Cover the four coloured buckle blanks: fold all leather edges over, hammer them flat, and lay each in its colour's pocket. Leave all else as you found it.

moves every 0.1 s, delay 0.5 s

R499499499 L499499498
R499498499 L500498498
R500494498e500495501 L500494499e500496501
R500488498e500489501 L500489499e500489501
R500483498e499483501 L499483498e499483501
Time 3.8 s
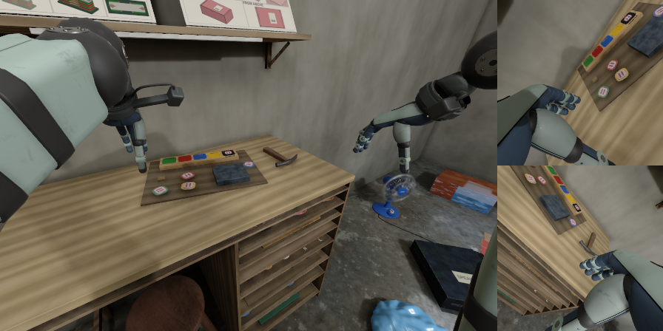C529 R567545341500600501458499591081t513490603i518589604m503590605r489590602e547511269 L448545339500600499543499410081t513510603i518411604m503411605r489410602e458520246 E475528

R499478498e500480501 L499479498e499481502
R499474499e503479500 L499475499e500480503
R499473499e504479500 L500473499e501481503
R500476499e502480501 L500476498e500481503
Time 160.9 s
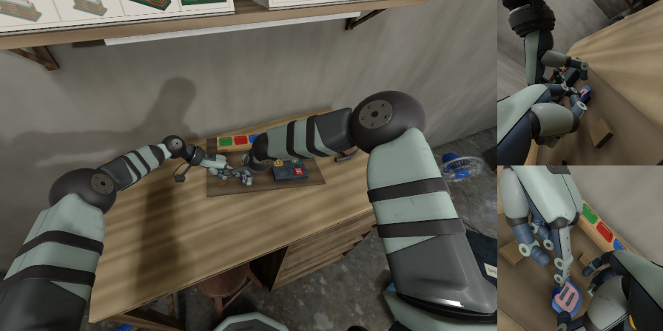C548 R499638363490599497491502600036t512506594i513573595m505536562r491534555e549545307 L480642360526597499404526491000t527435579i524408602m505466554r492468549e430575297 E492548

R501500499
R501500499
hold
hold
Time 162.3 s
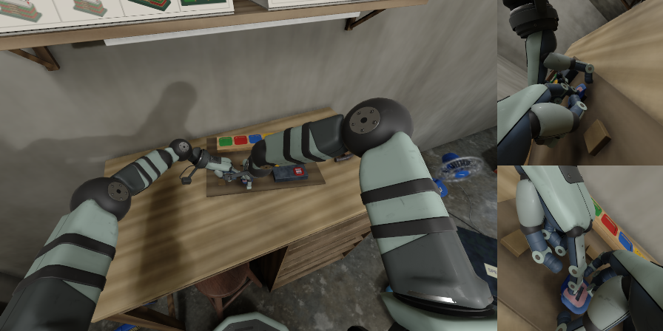C548 R499644363490599497492502600036t512506594i513573595m505536562r491534555e548549310 L484647361527596499404527491000t527435579i525404600m505466554r492468549e434582299 E492548

Ri501494498 Li499515507
Rt501506498i500494499 Li499517508
Rt500504499i500495500 Li498518508
Rt500504499i500495500 Li498519508
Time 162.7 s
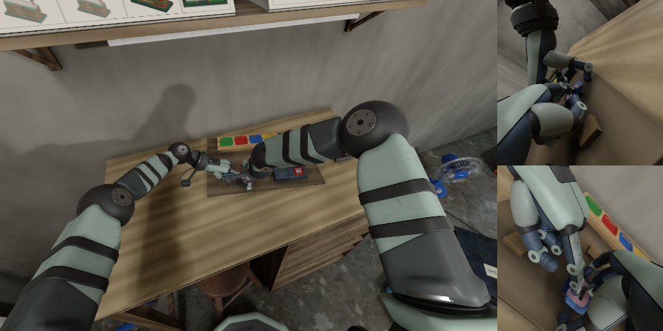C548 R499645364490599499492500600036t512506593i512573594m505536562r491534555e548550311 L483649362530595500405530491000t527435579i525397597m505466554r492468549e434587299 E492548

Rt500501500 Li498520508
Ri500500501 Li498521509
Rt500503500i500498500 Li497523509
Rt500505499i500496499m500500497r500500497 Li497524509
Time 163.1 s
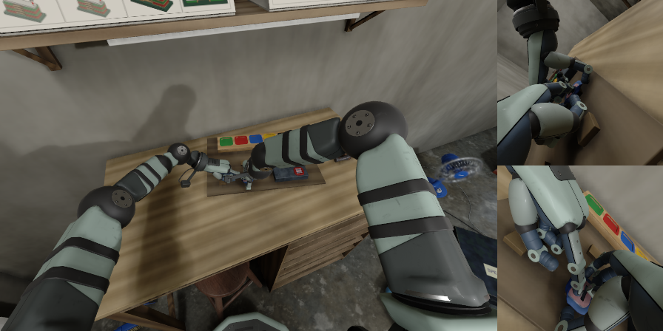C548 R499645364490599499492500600028t513511591i513568591m505536562r491534555e548550311 L483649362531595500405531491000t527435579i526397597m505466554r492468549e434587299 E492548

Rt500507499i501494499 Li497523508
R502502499 Li497524508
R502500499i500494500m500500497r500500498 Li498522508
R502499499r500500498 Li497523508
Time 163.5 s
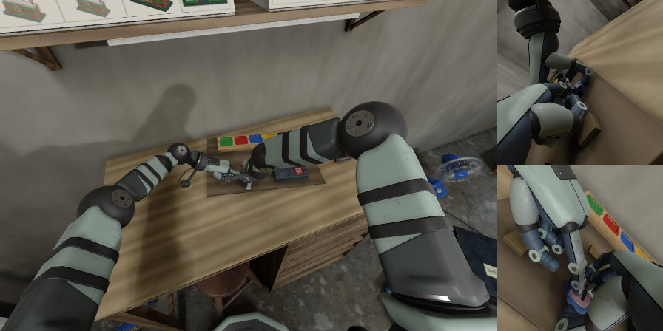C548 R499645364490599499492500600026t513513590i513567591m505536562r491534555e548550311 L483648362531595500405531492000t527435579i525399598m505466554r492468549e434587299 E492548

R501498500t501506499i501495499m500500497r500500498 Li497525508
R501498501t501506499i501495499r500500498 Li497526508
R501497501m500500497r500500498 Li497528508
R501496501499500500500t500506499r500501498
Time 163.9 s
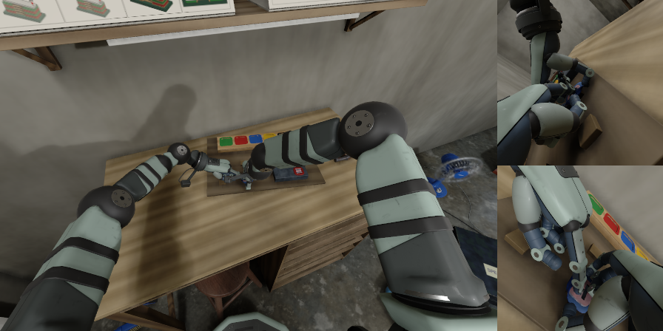C548 R499645364490600498492501600022t513515590i514563590m505537558r491534552e548550311 L483648362531595500405531492000t527435579i525400599m505466554r492468549e434587299 E492548

R501495501498500500500t500507498i500493498m500500498r500501498 Li496529507
R501496501497500500500m500501498 Li496530507
R501497501497500500500 Li496531507
R501499501496500500500t500504499i501494498r500501499 Li496531506
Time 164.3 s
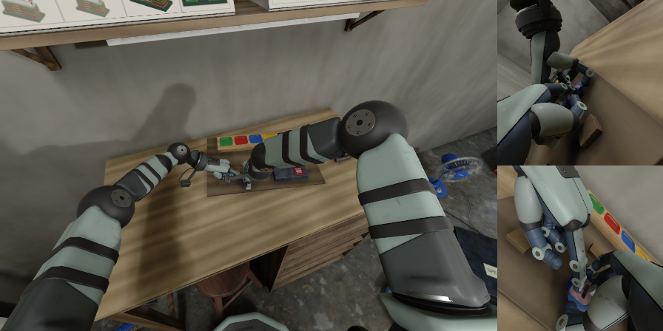C548 R499645363490600498492502600021t514516590i514563591m505537555r492534549e548550311 L483648362532595500405531492000t527435579i525401599m505466554r492468549e434587299 E492548

R501499501495500500500 Li496531506
R501499501495500500500t500503499i500498499m500500502r500500501 Li496532506
R501499501495500500500
R501500501496500500500
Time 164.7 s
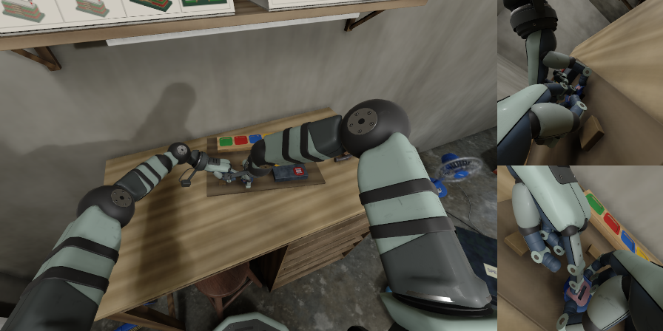C548 R499644363491599494492506600020t513517590i514562591m505538553r491535548e548549310 L484648362532595500406532492000t527435579i525403600m505466554r492468549e434587299 E492548

R501500501496500500500t501505499i501495499 Li496532506
Li496533506
R501501501499500499500t500506499i501494499m500500499r500500499
Ri501494498r500501499
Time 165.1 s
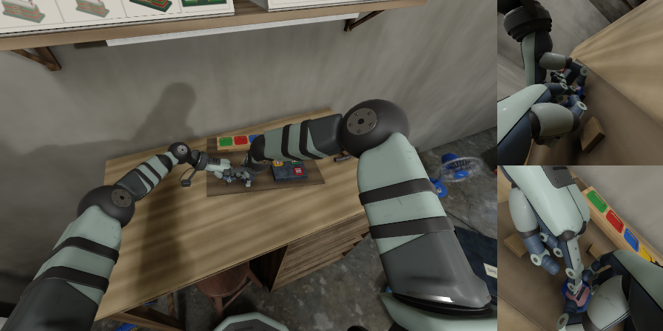C548 R499643364491599487492512599019t514518590i514562591m505538554r491536548e547549311 L484647362532595500406532492000t527435579i525404600m505466554r492468549e434587299 E492548

R500501500500500500500t500502500i501495499
R500501499505500501500t500496501i500500501m500500505r500499505e505501501
R501502498509500501500t500495501 Li495533506
R501502499507500501500t500495502i499500501m500500505
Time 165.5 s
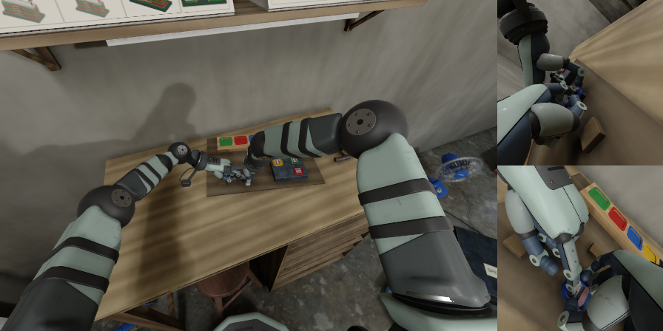C548 R499643364491598484492516598015t514521589i514560591m505538555r491535548e547550311 L484647362532595500406532492000t527435579i525404600m505466554r492468549e433587299 E492548

R500502499504500500500t500493502i499501500m500500504r500499504 L499515497
R500501500t500489502i499505500m500499504 L500500498
R501498500t499488501i499507499 L499485498i496533505
R501494500t499495500 L495480499
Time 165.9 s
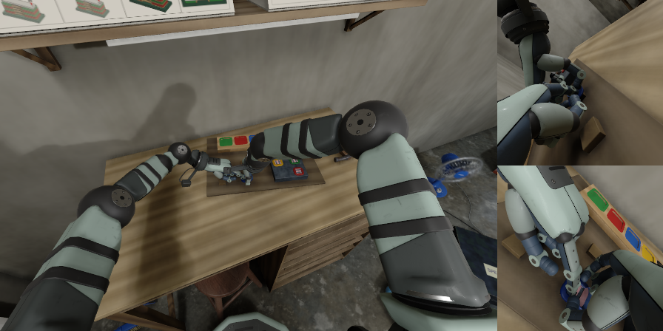C548 R499643364491599490492509599015t514522589i514560592m505537558r492535551e548550311 L484648362532595500406532492000t527435579i525405600m505466554r492468549e434587299 E492548

R500490498t500500499i500502499 L489482498i498516500
R499488497t500503500i500499500 L479485496i502487499
R500488498t500502500 L470491494i503481498
R500493499 L478497495i503481497
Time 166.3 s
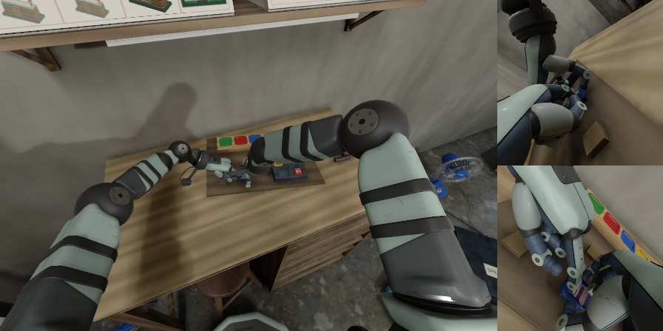C548 R499643363491599493492506600026t514512591i513565592m505537562r492534555e548549310 L484644361529596498405529491000t527435579i522422606m505466554r492468549e433581298 E492548

Li502488498e495502499
L500500498i501491498
Li501495498
hold
